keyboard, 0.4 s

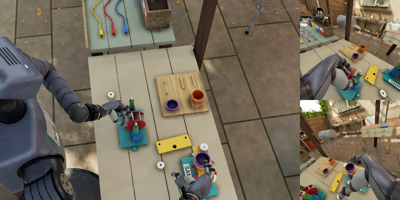R 164 1100 392, -25 64 72, 94 0 33, 96, tips 15 -12 123, 21 106 124, 4 106 125, -13 107 122, -28 104 102. L -66 1224 647, 63 74 -23, -35 0 -94, 19, tips 15 -23 124, 15 -71 126, 7 -44 74, -10 -40 66, -21 -39 60. Base. Camera 1403, 2 86 52, 100 -2 0

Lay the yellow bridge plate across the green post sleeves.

L> z76 thumb 0 36 -1 index 8 -33 -2 middle -3 -58 51
